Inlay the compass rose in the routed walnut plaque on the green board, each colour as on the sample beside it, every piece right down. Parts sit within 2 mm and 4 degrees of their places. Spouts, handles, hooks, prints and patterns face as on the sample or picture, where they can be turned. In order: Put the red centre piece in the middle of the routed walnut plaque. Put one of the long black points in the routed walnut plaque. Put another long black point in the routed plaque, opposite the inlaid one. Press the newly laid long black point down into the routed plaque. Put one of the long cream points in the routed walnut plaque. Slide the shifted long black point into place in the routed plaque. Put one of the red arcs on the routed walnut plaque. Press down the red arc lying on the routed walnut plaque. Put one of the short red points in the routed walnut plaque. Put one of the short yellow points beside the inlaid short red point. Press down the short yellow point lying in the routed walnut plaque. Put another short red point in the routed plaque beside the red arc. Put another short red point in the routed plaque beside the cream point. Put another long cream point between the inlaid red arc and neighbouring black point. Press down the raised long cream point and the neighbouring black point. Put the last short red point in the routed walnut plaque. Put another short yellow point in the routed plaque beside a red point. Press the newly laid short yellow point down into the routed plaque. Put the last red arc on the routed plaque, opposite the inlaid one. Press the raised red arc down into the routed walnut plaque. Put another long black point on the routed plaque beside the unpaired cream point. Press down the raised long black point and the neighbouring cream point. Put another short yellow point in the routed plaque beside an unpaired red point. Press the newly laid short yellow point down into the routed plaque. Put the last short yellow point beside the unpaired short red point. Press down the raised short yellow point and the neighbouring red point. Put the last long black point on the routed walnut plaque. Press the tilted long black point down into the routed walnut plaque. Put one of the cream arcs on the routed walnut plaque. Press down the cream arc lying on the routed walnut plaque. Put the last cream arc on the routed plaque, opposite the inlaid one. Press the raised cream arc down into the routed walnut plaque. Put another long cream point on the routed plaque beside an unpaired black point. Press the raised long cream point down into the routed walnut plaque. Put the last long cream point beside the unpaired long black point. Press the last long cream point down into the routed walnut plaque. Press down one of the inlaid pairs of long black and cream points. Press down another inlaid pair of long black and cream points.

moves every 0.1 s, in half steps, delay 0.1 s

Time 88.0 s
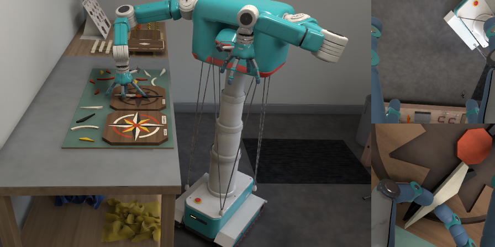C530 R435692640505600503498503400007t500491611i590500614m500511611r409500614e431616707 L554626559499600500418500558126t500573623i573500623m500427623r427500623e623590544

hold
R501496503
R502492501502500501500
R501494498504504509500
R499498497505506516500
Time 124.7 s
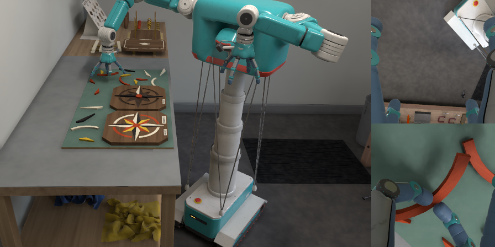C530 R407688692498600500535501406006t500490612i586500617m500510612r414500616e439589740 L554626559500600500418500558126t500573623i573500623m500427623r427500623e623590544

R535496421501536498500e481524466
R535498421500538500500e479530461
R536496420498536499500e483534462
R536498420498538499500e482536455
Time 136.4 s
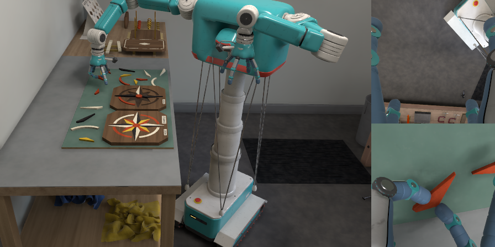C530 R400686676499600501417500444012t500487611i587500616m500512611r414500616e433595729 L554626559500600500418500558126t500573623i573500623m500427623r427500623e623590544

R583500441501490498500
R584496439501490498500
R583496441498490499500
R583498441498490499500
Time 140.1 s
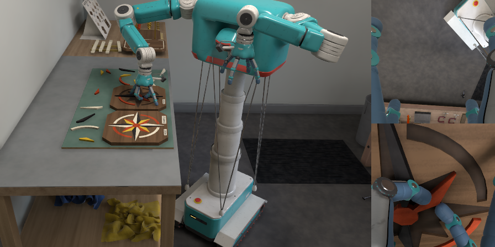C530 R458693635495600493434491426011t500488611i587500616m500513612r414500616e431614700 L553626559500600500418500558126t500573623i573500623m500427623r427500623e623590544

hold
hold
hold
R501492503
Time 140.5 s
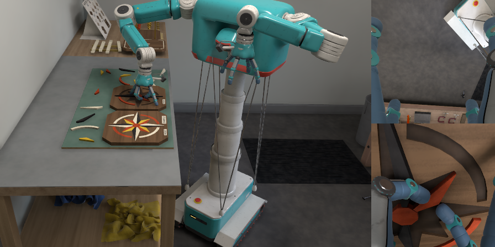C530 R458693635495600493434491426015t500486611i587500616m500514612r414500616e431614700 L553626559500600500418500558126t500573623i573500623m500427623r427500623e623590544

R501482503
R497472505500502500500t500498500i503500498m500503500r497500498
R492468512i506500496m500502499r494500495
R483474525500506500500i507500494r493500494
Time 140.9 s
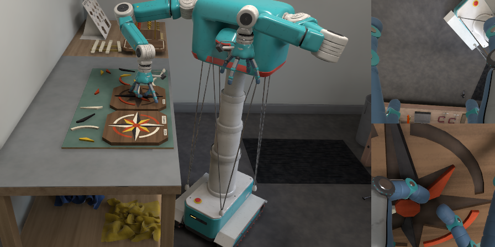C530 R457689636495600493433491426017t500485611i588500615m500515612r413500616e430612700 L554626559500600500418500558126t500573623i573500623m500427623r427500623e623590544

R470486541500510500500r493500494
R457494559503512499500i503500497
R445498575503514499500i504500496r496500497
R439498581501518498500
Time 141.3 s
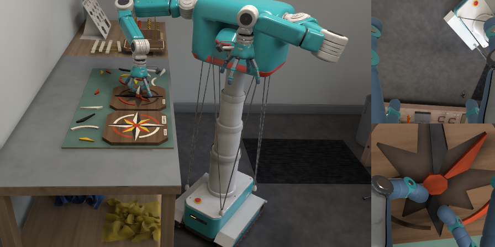C530 R449686646495600494427492432019t500484611i591500613m500516611r405500610e430606710 L553626559500600500418500558126t500573623i573500623m500427623r427500623e623590544

R437498585501518498500e513452572
R437498585503518499500i505500496
R437498585503518499500
R437498585504518497500
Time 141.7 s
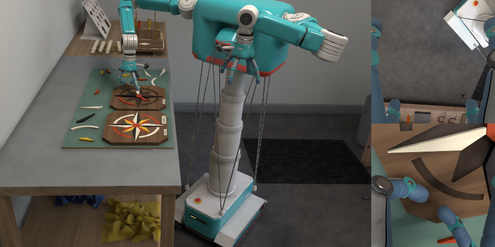C530 R435686664495600496419494442019t500484611i593500612m500516611r404500608e432596726 L554626559500600500418500558126t500573623i573500623m500427623r427500623e623590544

R436498587504518497500
R437498585501518498500
R437498585501518498500
R437498585503518499500
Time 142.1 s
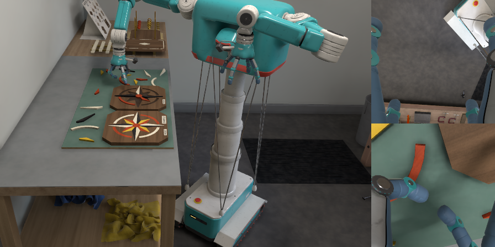C530 R420686683497600498411496454019t500484611i596500609m500516611r404500608e437588737 L554626559500600500418500558126t500573623i573500623m500427623r427500623e623590544

R436498584503518499500
R436496584501518498500
R436496587501518498500
R442500580503516499500
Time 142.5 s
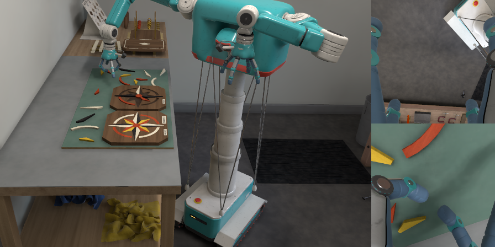C530 R406686702498600500406498467019t500484611i596500609m500516611r404500608e441584742 L554626559500600500418500558126t500573623i573500623m500427623r427500623e623590544

R449506571503514499500
R459512555501510498500
R470520541501508498500
R480522526
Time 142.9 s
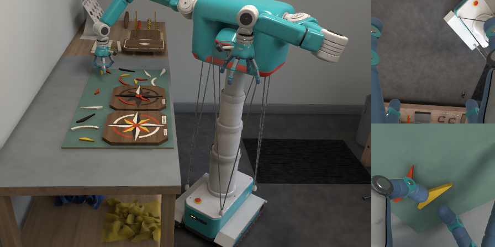C530 R395689715500600501403500476019t500484611i596500609m500516611r404500608e441585743 L554626559499600500418500558126t500573623i573500623m500427623r427500623e623590544

R490518515502504501500
R497512505
R499504502
hold
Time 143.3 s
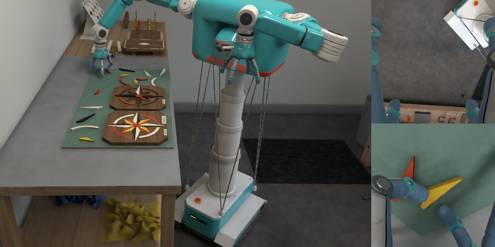C530 R393693718500600501402500478019t500484611i596500609m500516611r404500608e439589742 L554626559500600500418500558126t500573623i573500623m500427623r427500623e623590544

hold
R502506501
R502512501
R502514501
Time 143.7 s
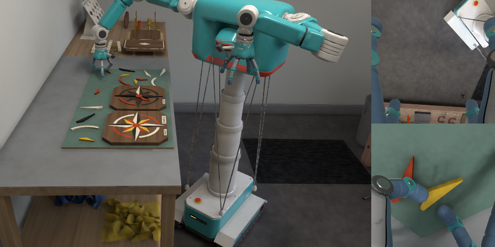C530 R393694718500600501402500478019t500484611i596500609m500516611r404500608e439589742 L554626559499600500418500558126t500573623i573500623m500427623r427500623e623590544

R499512502
hold
hold
Rt500504500m500496500
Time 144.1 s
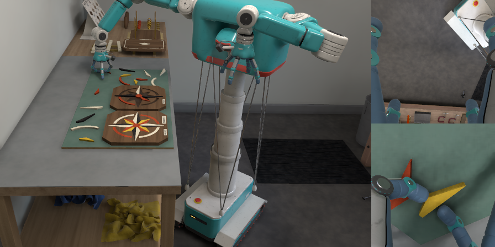C530 R393696718500600501402500478019t500484611i596500609m500516611r404500608e439591741 L553626559500600500418500558126t500573623i573500623m500427623r427500623e623590544

R502498501t500505500m500495500
hold
Rt500504500m500495500
Rt500501499m500498498
Rt500501498i498500502m500496497r503500502
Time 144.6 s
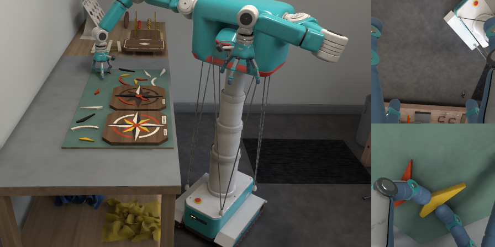C530 R393696718500600501402500478012t500488611i596500609m500513612r404500608e439591741 L554626559499600500418500558126t500573623i573500623m500427623r427500623e623590544

Ri496500503r504500504
Rt500503498i495500504m500495497r505500504
Rm500496498r505500504
Ri495500504r505500504
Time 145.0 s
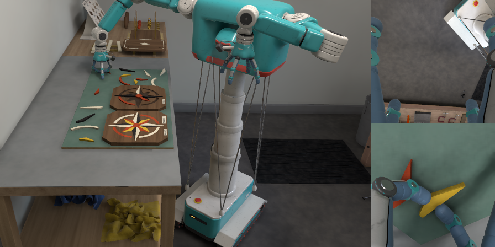C530 R393696718500600501402500478012t500487611i592500612m500513611r407500611e439591741 L553626559500600500418500558126t500573623i573500623m500427623r427500623e623590544

hold
R502496501i496500503m500495498r503500502
R502488501
R500476500
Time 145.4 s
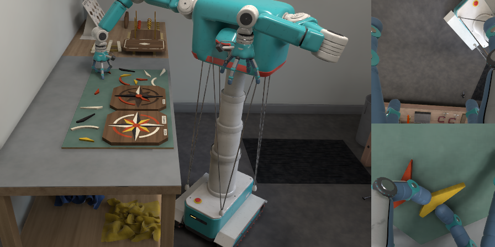C530 R393696718500600501402500478012t500488611i588500615m500513611r412500615e439591741 L554626559500600500418500558126t500573623i573500623m500427623r427500623e623590544

R505466494500498500500r502500501
R514464485500496500500
R528466467497492501500
R540470451497488501500
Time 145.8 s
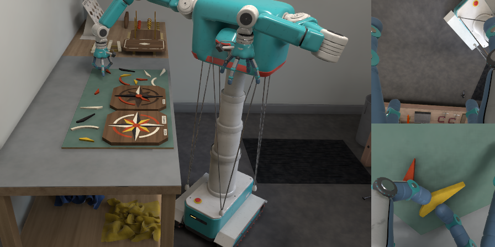C530 R395690717500600502403500477011t500488611i587500616m500513612r414500616e440587743 L554626559500600500418500558126t500573623i573500623m500427623r427500623e623590544

R555482436500486500500
R564494425500484500500
R567498420498482499500
R570498419498480499500
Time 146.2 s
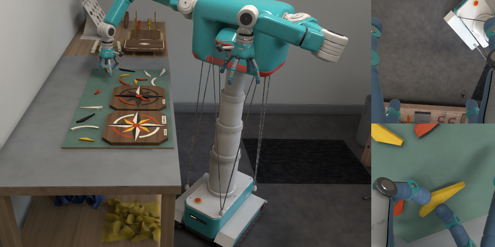C530 R406686703499600501406499467011t500488611i587500616m500513612r415500617e441583743 L554626559500600500418500558126t500573623i573500623m500427623r427500623e623590544

R570498419497480501500e485516477
R568498418497482501500
R568496418500482500500
R569498420500482500500
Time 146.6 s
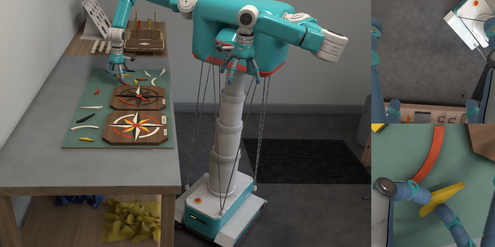C530 R421686685498600499412498453011t500488611i587500616m500513612r415500617e438586739 L554626559500600500418500558126t500573623i573500623m500427623r427500623e623590544

R569498420498482499500
R569496420497482501500
R569498420497482501500
R567498420498480499500e479542429
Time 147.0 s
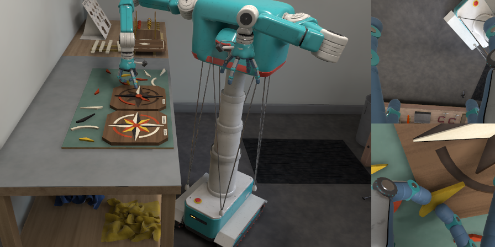C530 R437686667498600499419498441011t500488611i587500616m500513612r415500617e433595729 L553626559500600500418500558126t500573623i573500623m500427623r427500623e623590544

R567498420500480500500e482542419
R566498421499482502500e487540419
R562498430497484501500
R551498443498486499500
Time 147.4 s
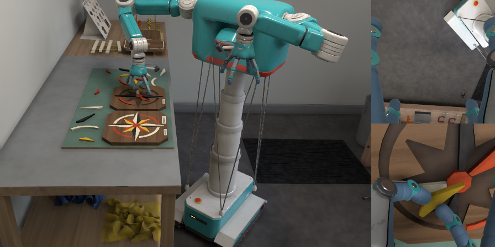C530 R452686649498600497429497430011t500488611i587500616m500513612r415500617e430604713 L553626559500600500418500558126t500573623i573500623m500427623r427500623e623590544

R538504456500490500500
R527510469500494500500
R517514484500496500500
R508514493
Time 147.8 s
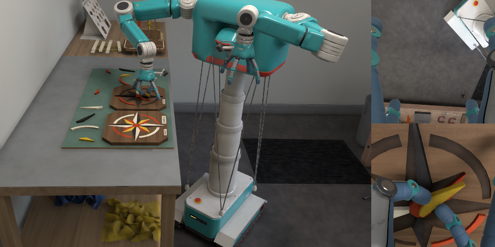C530 R461688638498600497434496425011t500488611i587500616m500513612r415500617e430610701 L554626559500600500418500558126t500573623i573500623m500427623r427500623e623590544

Rt500503499i499500500m500494496
R502500501
hold
Ri499500501
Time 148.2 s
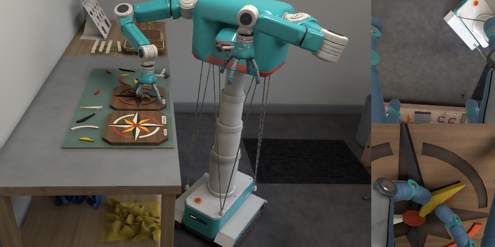C530 R462690637498600497435496424011t500488612i586500616m500512612r415500617e430612699 L553626559500600500418500558126t500573623i573500623m500427623r427500623e623590544

R501498503t500503498m500497498
R499502502502500496500m500499500
R500504500504500493500t500502501i511500492m500500503r489500492
R500504500t500503502m500498503
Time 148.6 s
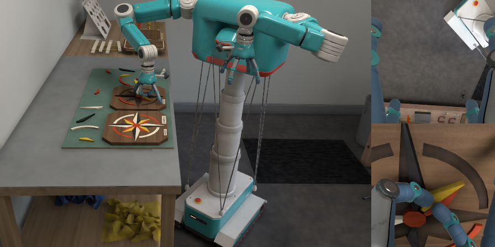C530 R462691637499600498435498424003t500491610i585500617m500508608r415500617e430613699 L554626559500600500418500558126t500573623i573500623m500427623r427500623e623590544

R502502501t500503501m500497502
R499500502t500505500m500496500
R496498503t500502499i501500499m500497498
Rt500503498i498500502m500496497r502500501
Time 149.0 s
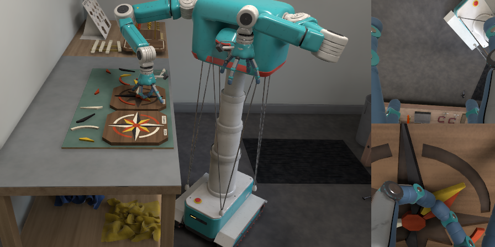C530 R462692637501600499435500424000t500494611i596500609m500506612r404500609e430613699 L554626559500600500418500558126t500573623i573500623m500427623r427500623e623590544

Ri496500503r503500503
Ri496500504r503500503
Rt500500499i498500502m500499498r501500501
Rt500494500i502500499m500505500r499500499
